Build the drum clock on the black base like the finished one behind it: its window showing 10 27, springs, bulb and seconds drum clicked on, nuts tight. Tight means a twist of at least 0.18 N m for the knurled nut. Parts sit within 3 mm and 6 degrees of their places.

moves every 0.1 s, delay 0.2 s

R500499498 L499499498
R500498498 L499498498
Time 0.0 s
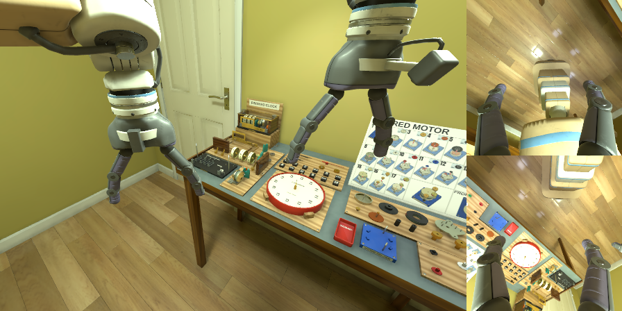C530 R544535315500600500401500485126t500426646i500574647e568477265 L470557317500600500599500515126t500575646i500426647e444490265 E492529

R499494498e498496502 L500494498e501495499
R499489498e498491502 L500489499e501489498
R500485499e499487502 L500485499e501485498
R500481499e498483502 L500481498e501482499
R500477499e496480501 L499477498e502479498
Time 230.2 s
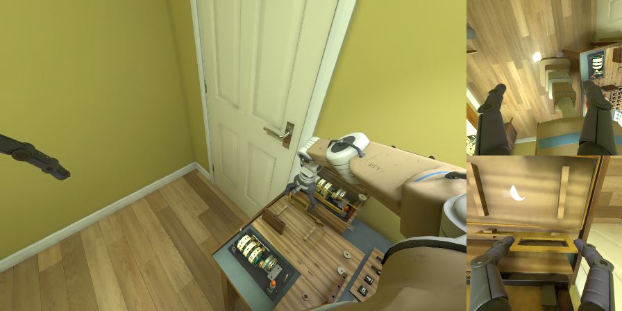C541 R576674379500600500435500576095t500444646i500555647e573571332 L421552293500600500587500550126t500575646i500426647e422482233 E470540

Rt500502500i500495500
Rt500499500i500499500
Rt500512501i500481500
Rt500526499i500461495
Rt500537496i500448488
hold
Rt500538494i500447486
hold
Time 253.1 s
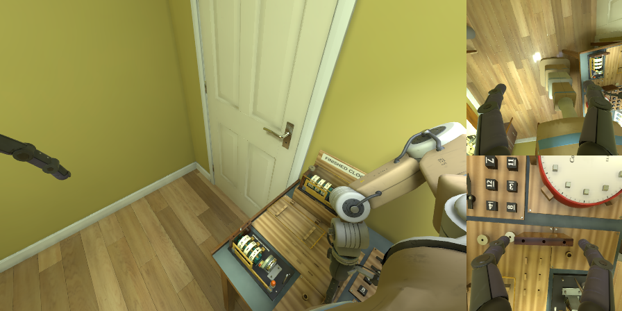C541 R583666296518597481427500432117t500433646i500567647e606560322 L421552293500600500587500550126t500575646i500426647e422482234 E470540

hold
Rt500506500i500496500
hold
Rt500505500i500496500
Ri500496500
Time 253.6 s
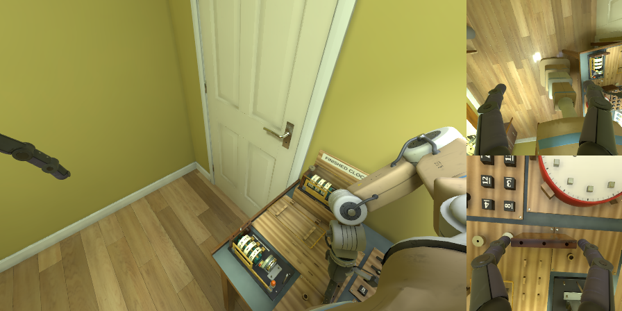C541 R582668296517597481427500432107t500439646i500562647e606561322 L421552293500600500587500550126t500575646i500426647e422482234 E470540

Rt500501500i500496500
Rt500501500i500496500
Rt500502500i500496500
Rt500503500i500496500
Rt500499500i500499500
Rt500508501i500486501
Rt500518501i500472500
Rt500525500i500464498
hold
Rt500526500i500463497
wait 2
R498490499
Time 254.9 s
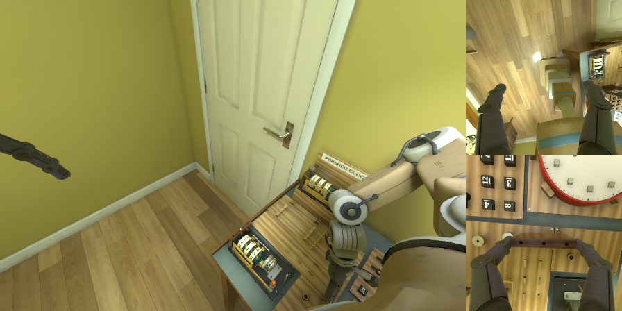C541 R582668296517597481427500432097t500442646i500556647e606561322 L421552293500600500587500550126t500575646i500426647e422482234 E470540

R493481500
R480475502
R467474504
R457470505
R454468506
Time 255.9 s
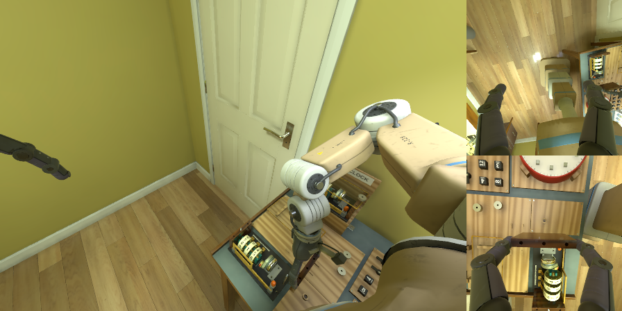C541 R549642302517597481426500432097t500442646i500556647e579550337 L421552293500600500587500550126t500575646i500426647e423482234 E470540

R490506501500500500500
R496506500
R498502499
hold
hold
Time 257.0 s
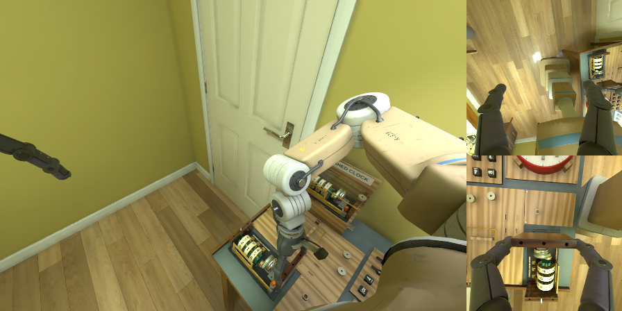C541 R545644302517597481426500433097t500442646i500556647e573550338 L421552293500600500587500550126t500575646i500426647e422482234 E470540

R500504499
R500504499
R500503498
hold
R499499499
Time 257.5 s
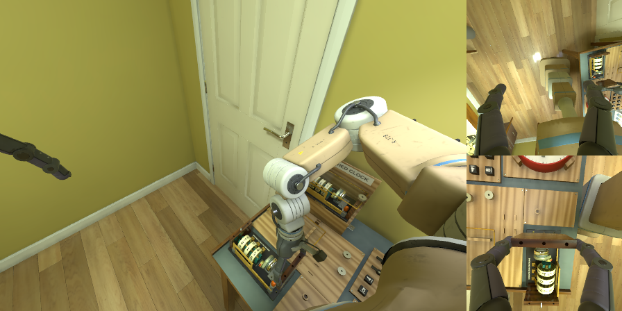C541 R545647302517597481426500433097t500442646i500556647e572552337 L421552293500600500587500550126t500575646i500426647e422482234 E470540

hold
hold
R500508499
R500518499
R500525498
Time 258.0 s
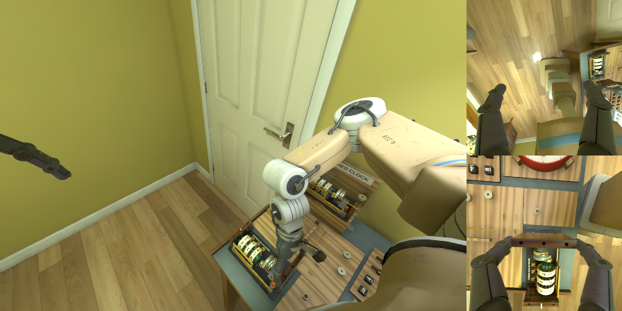C541 R545650303517597481426500433097t500442646i500556647e572554337 L421552293500600500587500550126t500575646i500426647e422482234 E470540

R500528498
R500525499
R500520499
R500514498
R500509499
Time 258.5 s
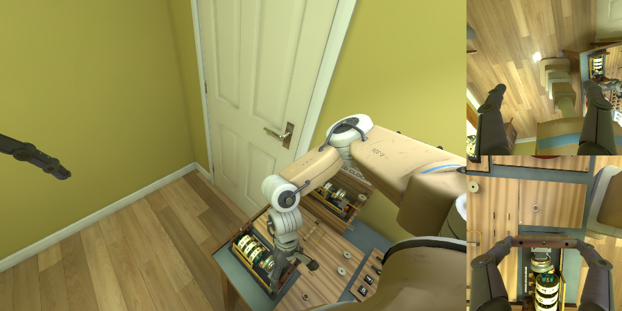C541 R545663302517596480426500432097t500442646i500556647e571563335 L421552293500600500587500550126t500575646i500426647e422482234 E470540

R500506499
R500505499
R500503498
hold
hold
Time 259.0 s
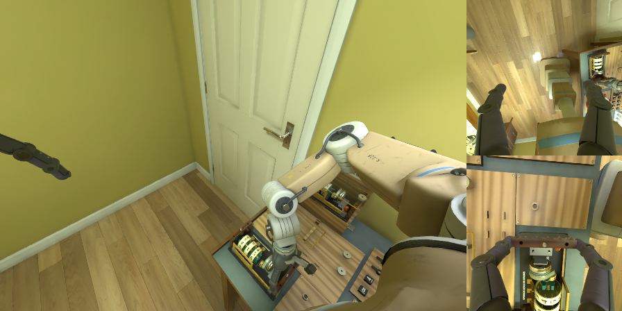C541 R545667303517597481426500433097t500442646i500556647e570565334 L421552293500600500587500550126t500575646i500426647e422482234 E470540

Rt500513501i500481501
Rt500499500i500500501
Rt500498500i500502500
Rt500496500i500504500
Rt500494500i500506500
Ri500506500
Rt500498500i500503500
hold
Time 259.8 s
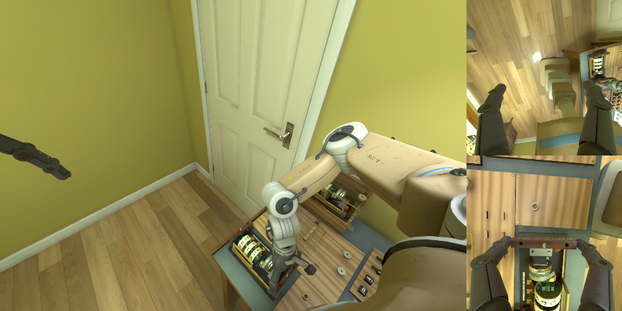C541 R545667302517597481426500433112t500435646i500563647e570566334 L421552293500600500587500550126t500575646i500426647e422482234 E470540

Rt500501500
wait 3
R500488499e498491503
R500479501
R504479508501500501500
R509484517502501502500t500498500i500502500
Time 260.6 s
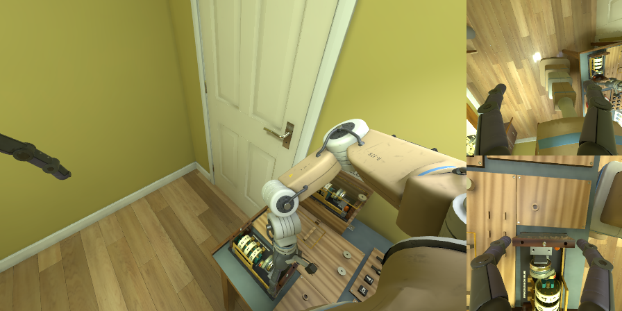C541 R545663303517597481426500433112t500435646i500564647e570562335 L421552293500600500587500550126t500575646i500426647e422482234 E470540

R517494529503501502500
R523504539505501503500
R526508546506501504500
R528508550506501505500
R527508549506501505500e525492492
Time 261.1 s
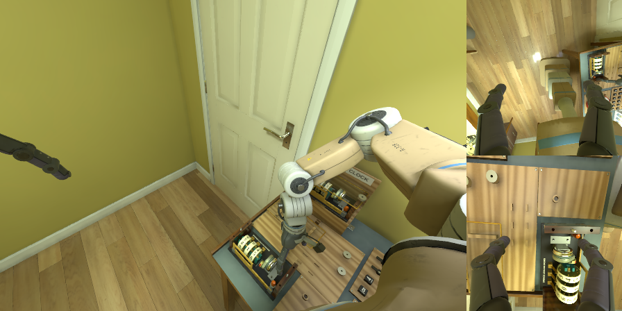C541 R555662321511598487425500434116t500433646i500566647e586556334 L421552293500600500587500550126t500575646i500426647e422482234 E470540

R527508549507501505500
R526507547507501504500
R525507546506502504500
R519505535505501504500e506506496
R514503524504501503500e505506496
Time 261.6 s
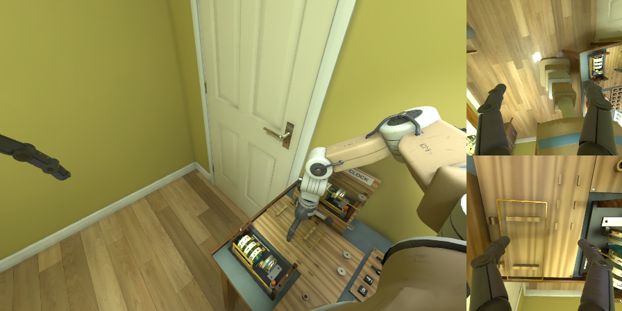C541 R570667350502600497423500436116t500433646i500566647e596554330 L421552293500600500587500550126t500575646i500426647e422482233 E470540

R507500512
hold
hold
hold
R497505502
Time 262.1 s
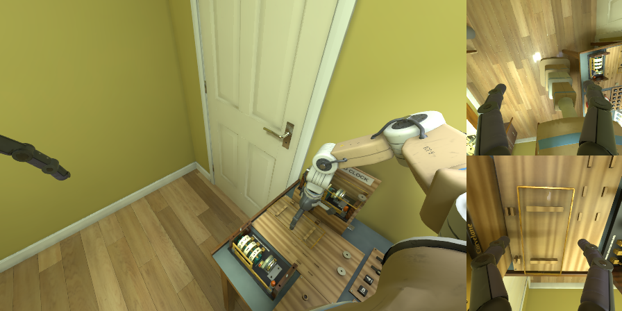C541 R572668355500600500423500436116t500433646i500566647e598556329 L421552293500600500587500550126t500575646i500426647e422482233 E470540

R494512505
R491518508
R491520509501499500500
R494518505
R498515501
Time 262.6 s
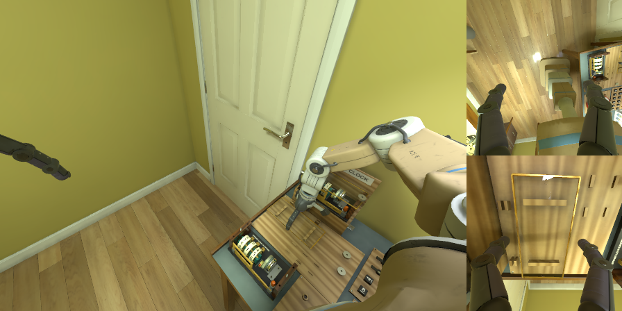C541 R569677359500600500423500436116t500433646i500566647e590562330 L421552293500600500587500550126t500575646i500426647e422482233 E470540

R500508499
hold
hold
Rt500506500i500496500
hold
Rt500505500
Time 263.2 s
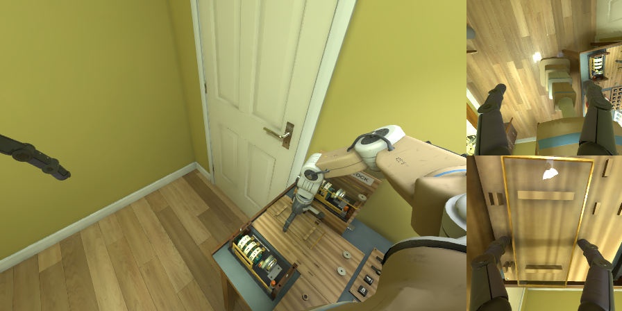C541 R569680359500600500423500436114t500434646i500565647e587565330 L421552293500600500587500550126t500575646i500426647e422482233 E470540

Rt500502500i500497500
Ri500496500
Rt500501500
Rt500503500i500496500
Ri500501500
Rt500499500i500499500
Rt500503501i500492501
Rt500508501i500484501
Rt500512501i500482501
hold
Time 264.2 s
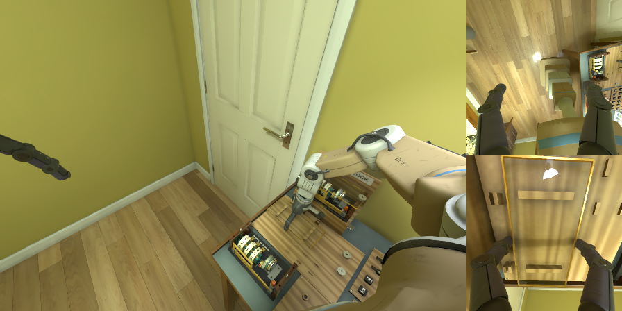C541 R569680359500600500423500436100t500441646i500557647e587565330 L421552293500600500587500550126t500575646i500426647e422482233 E470540

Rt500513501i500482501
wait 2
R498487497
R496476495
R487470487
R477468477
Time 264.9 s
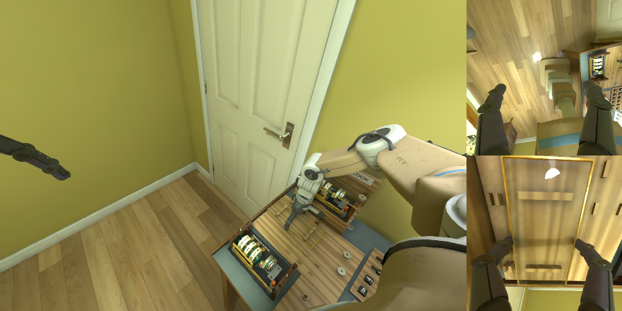C541 R568677358500600501423500436098t500442646i500557647e590562330 L421552293500600500587500550126t500575646i500426647e422482233 E470540

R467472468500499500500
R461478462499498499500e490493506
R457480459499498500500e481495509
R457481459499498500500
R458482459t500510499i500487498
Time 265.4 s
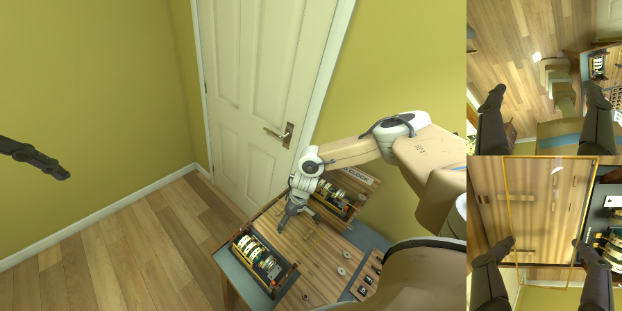C541 R550662342500600501425501434079t500450647i500546648e590555332 L421552293500600500587500550126t500575646i500426647e422482233 E470540

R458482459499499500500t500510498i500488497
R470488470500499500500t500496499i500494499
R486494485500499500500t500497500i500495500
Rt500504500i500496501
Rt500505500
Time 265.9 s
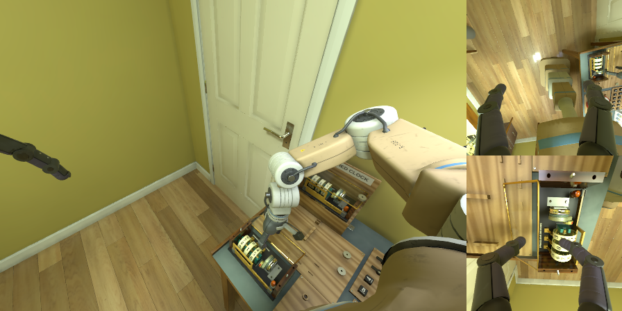C541 R534656326500600501426501433059t500457646i500532646e577556336 L421552293500600500587500550126t500575646i500426647e423482234 E470540

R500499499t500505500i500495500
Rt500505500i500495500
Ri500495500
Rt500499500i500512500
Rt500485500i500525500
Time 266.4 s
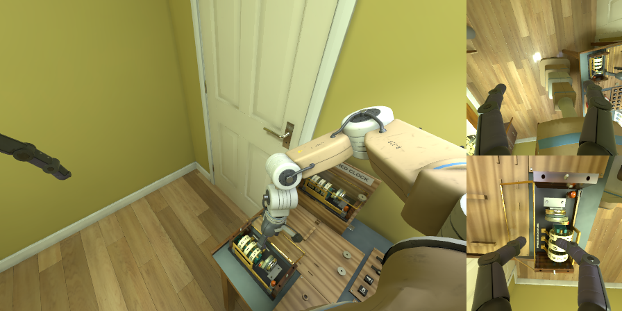C541 R534656326500600500426500433045t500463646i500525647e577556336 L421552293500600500587500550126t500575646i500426647e422482233 E470540

Rt500473500i500536500
Rt500476500i500531500
Rt500483499
Ri500509499
Ri500503499
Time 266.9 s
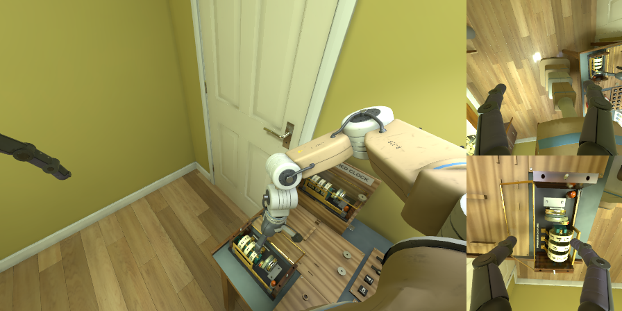C541 R534656326500600500426500433106t500438647i500561648e577556336 L421552293500600500587500550126t500575646i500426647e422482233 E470540

hold
hold
hold
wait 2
R500500499502492498500t500515500i500488500
R499501500503482496500
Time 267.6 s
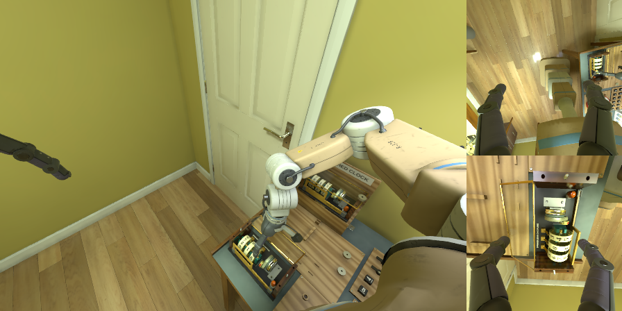C541 R534656326500600500426500433116t500433646i500566647e577556336 L421552293500600500587500550126t500575646i500426647e422482233 E470540

R499503500504471493500i500488500
R498505501505463490500t500504500i500488500
R498506501504458488500t500502500i500488500
R498505501503458486500t500503500i500495500e460501500
R499505501502458485500t500506500i500495500
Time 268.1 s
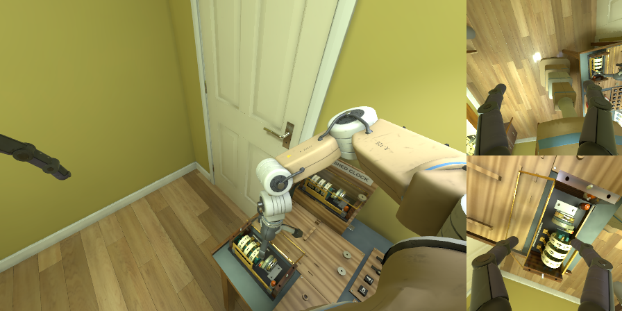C541 R534658327510599509466512407085t500448646i500550647e565558337 L421552293500600500587500550126t500575646i500426647e422482233 E470540

R499506502501458484500t500498500i500498500
R498506501499459483500t500505501i500484499
R498506501498461482500t500502500i500499500
R499506501498470485500t500505500
R500507500498480490500t500499499i500504500
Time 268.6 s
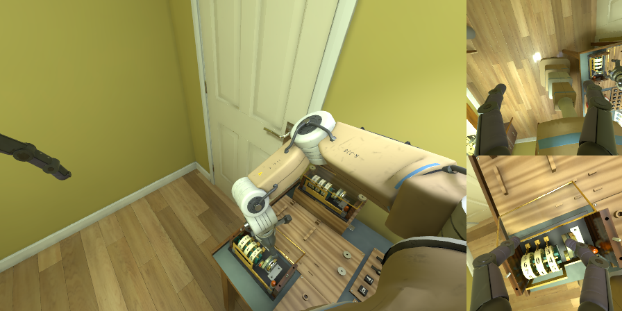C541 R533662329526594524545510411068t500453647i500538646e544561333 L421552293500600500587500550126t500575646i500426647e423482233 E470540

R501513499499489494500t500502500i500503500
R500517499
R501511499500499500500
R500503499
hold
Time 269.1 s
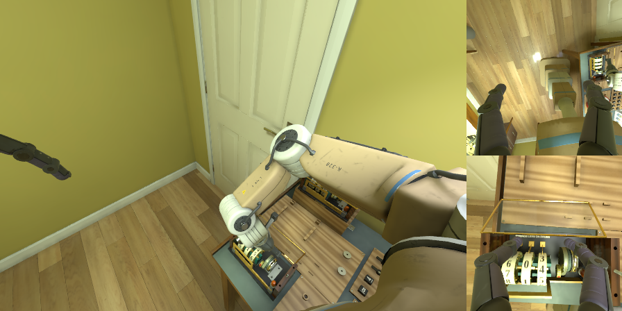C541 R533669329532590529568500426070t500456646i500542647e539566330 L421552293500600500587500550126t500575646i500426647e423482234 E470540

hold
R501499500
R502500501500501500500
R503500502
R503500502
R504499503
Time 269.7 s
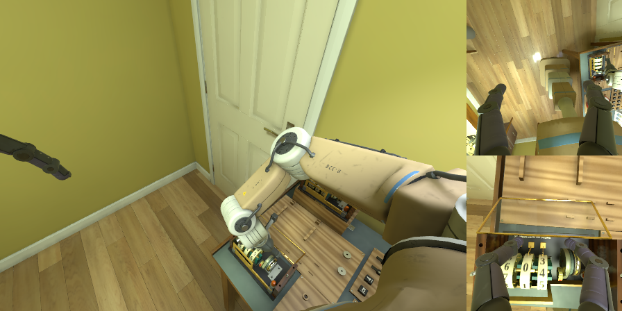C541 R534670330531591529567500426069t500456646i500543647e540566330 L421552293500600500587500550126t500575646i500426647e423482234 E470540

R505499503
R504500502
hold
hold
R501498499
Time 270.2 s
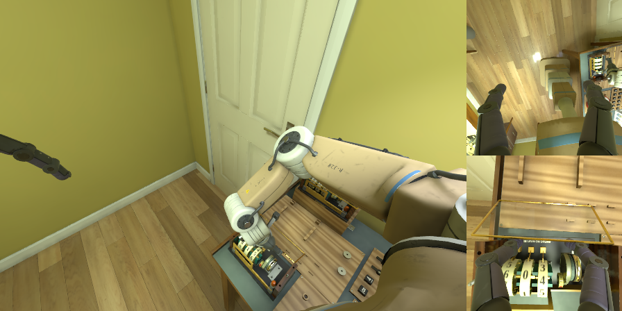C541 R536670332531591529567500426070t500456646i500543647e541566331 L421552293500600500587500550126t500575646i500426647e423482234 E470540

hold
R500498498
R498498497
R496498496
R496498495i500501500
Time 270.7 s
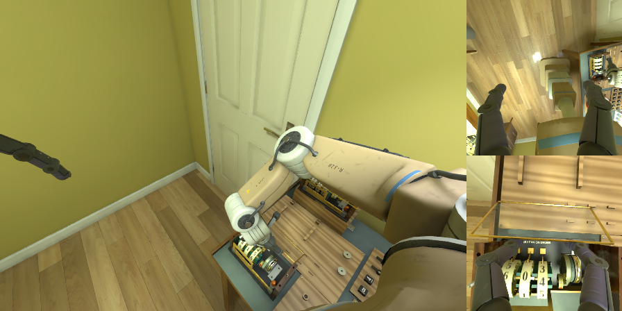C541 R536670331531591529567500426070t500456646i500543647e541566330 L421552293500600500587500550126t500575646i500426647e423482234 E470540

R496497495
R496496495
R497492496
R498484497e497488503
R500482499501504502500t500510500i500489500e501486505
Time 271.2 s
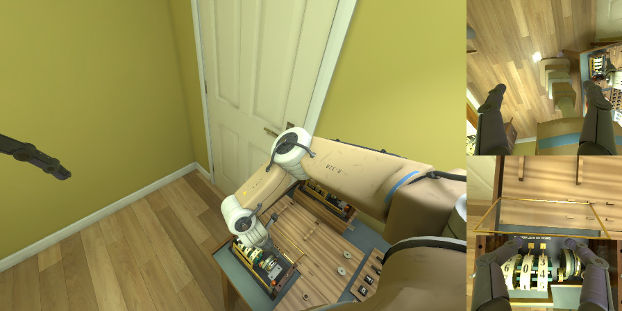C541 R533669330531591529567500426070t500456646i500543647e539566330 L421552293500600500587500550126t500575646i500426647e423482234 E470540

R502488500503512504500t500512500i500488500
R503493501505521507500t500512500i500488500
R504496502508530511500t500512500i500488500
R505498503510537513500t500504499i500495499
R505498503510540514500t500514496i500480494
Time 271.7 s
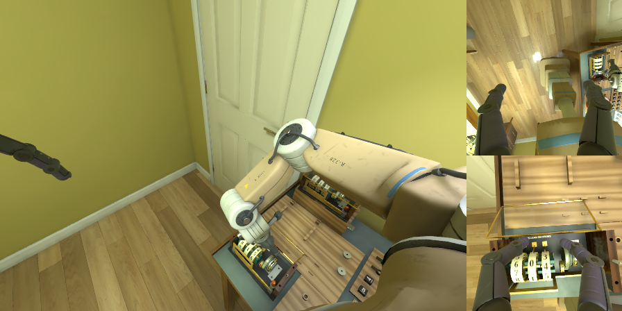C541 R534663330529592527542512410043t500471646i500530647e544562333 L421552293500600500587500550126t500575646i500426647e423482234 E470540

R505498503509540513500t500503499i500496499
R505498503509541513500t500513496i500482494
R505498503509541513500t500497502i500504503e518500503
R505498503508539512500i500505503
R504498502506535510500
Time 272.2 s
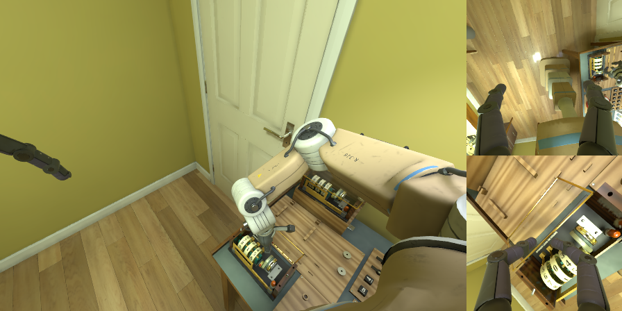C541 R536663332525594523472529409015t500483643i500515643e555563335 L421552293500600500587500550126t500575646i500426647e422482233 E470540

R503501501504526507500
R502506500503516505500
R501512500502507502500
R500513499
R499507498500500500500
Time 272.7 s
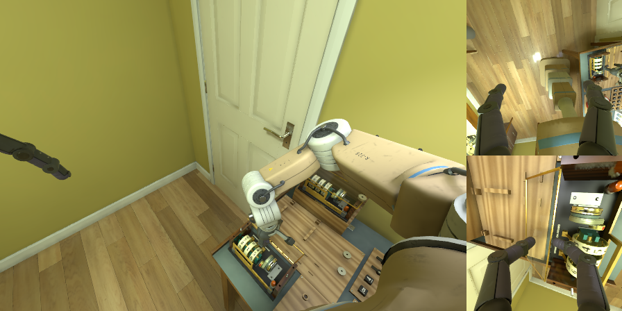C541 R538665333522596519429529436029t500477646i500522647e560565334 L421552293500600500587500550126t500575646i500426647e422482233 E470540

hold
hold
hold
R501499499
R502500501
R504501502501500499500
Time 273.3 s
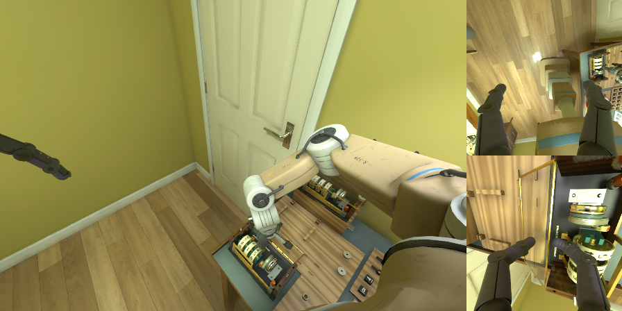C541 R538668333522596519429529436029t500477646i500522647e560567334 L421552293500600500587500550126t500575646i500426647e422482233 E470540

R504501502
R503500502502499498500t500501500
R503498502503499497500
R502497501505500495500t500502499i500496499
R502496500506500494500t500510497i500484495e477501497
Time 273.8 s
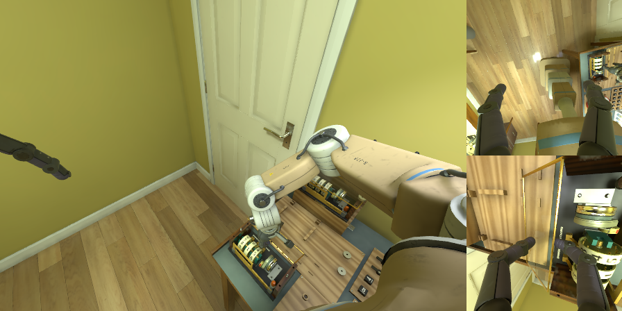C541 R539669335524595521430532436028t500477646i500522647e559568334 L421552293500600500587500550126t500575646i500426647e422482233 E470540

R501495499507500492500t500504500i500495500e470500496
R501494499509500490500t500502501i500503501e464502492
R500494499510500489500t500501502e460505487
R500494499511500487500t500503501e454507481
R500495498511500488500t500505500e455506478
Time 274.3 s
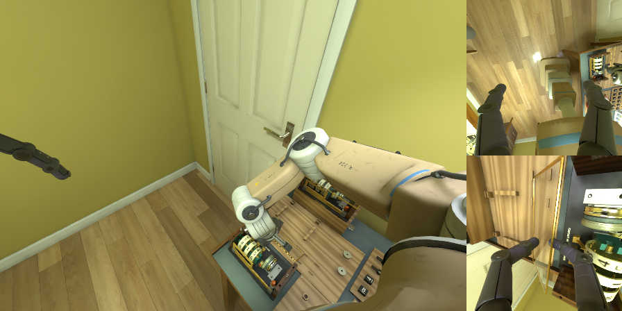C541 R541668336537587533436549442019t500483646i500518646e543569330 L421552293500600500587500550126t500575646i500426647e423482233 E470540

R499496499507500493500t500502499i500495499e471503485
R500497499t500508496i500484495
R501498499t500516491i500471487
Rt500522488i500465481
Rt500516491i500475485
